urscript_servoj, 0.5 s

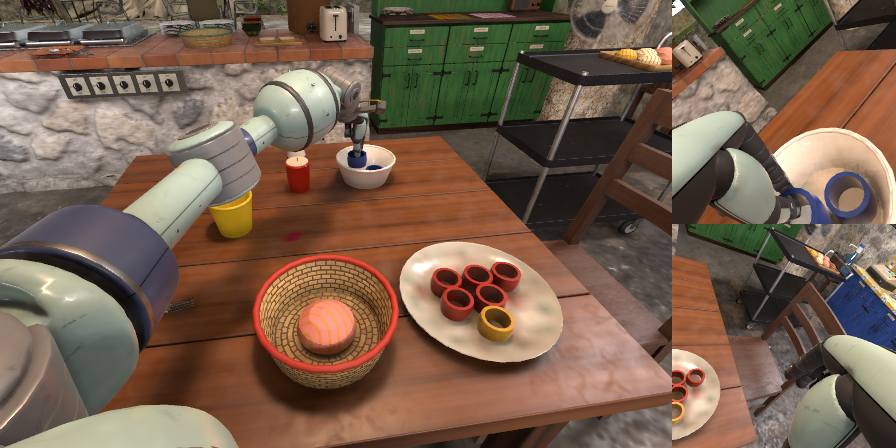R joints 134 31 -80 110 -81 101 -100, 411 -66 1157, 0 0 -100, 100 0 0, 96, tips 15 -12 123, 21 106 124, 4 106 125, -13 107 122. L joints 81 38 -66 40 55 -57 26, 772 485 839, 8 2 -100, -92 -39 -8, 0, tips 16 -38 125, 17 -53 126, 6 -45 63, -10 -43 55. Torso joints 247. Camera 116 52 1207, 63 49 -61, 60 -80 -1
servoj([2.3364, 0.5380, -1.3970, 1.9145, -1.4065, 1.7552, -1.7434]) # right
rq_move(0) # right
set_thumb([0.015, -0.012, 0.123]) # right
set_index([0.021, 0.106, 0.124]) # right
set_middle([0.004, 0.106, 0.125]) # right
set_ring([-0.013, 0.107, 0.122]) # right
servoj([1.4201, 0.6711, -1.1522, 0.7002, 0.9564, -0.9961, 0.4605]) # left
rq_move(255) # left
set_thumb([0.016, -0.038, 0.125]) # left
set_index([0.017, -0.053, 0.126]) # left
set_middle([0.006, -0.045, 0.063]) # left
set_ring([-0.010, -0.043, 0.055]) # left
set_torso([0.247])

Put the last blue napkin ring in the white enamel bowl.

servoj([1.3530, 0.6578, -1.1424, 0.6755, 0.9389, -0.9234, 0.4720]) # left
set_thumb([0.017, -0.044, 0.123]) # left
set_index([0.017, -0.047, 0.124]) # left
set_ring([-0.010, -0.043, 0.056]) # left
